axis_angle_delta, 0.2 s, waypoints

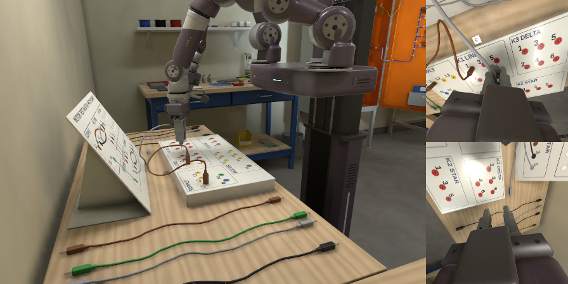R 413 -207 1023, 34 4 -94, 94 7 34, 30. L 453 -41 927, 0 0 -100, -49 -87 0, 12. Base. Camera 635 876 1210, -29 -90 -31, -95 32 -3

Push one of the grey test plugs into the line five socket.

right position: 4.1 -4.4 -0.4; rotation: -0.85 0.51 -0.16 9.1; gripper: 7.0
left position: 0.0 0.0 -0.2; rotation: -0.54 -0.83 -0.14 0.1; gripper: 0.0
base: 0.0 0.0 0.0
